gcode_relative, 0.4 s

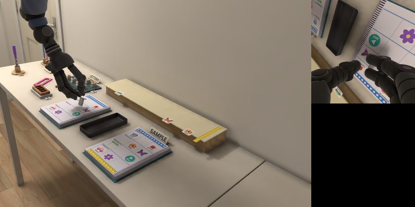R 713 -15 39, 32 -42 -85, -52 68 -52, 8, tips 0 -16 177, 15 15 178, -15 14 178. Camera 380 -1062 530, 51 74 -44, 84 -55 5

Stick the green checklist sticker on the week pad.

G91 G1 X-26.0 Y24.1 Z-8.1 A0.7 B0.4 C0.0 S7.2
